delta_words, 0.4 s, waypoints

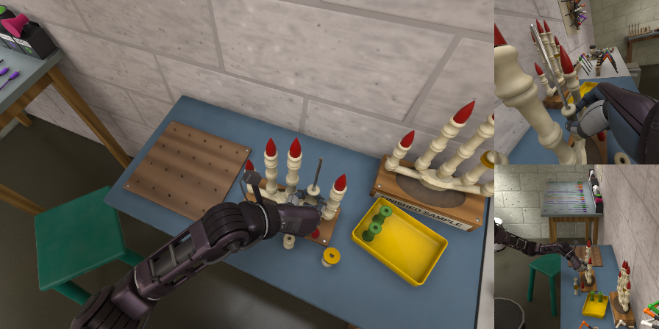R 85 552 246, 38 57 72, 89 0 -47, 6, tips 13 25 104, 14 50 105, 6 38 52, -9 36 47, -18 35 43. Base. Camera 672, -7 86 51, 100 8 0

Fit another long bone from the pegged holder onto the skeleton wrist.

R down 1 open 13t499491500i499509500m500499506r500500503l501498504 B500500500
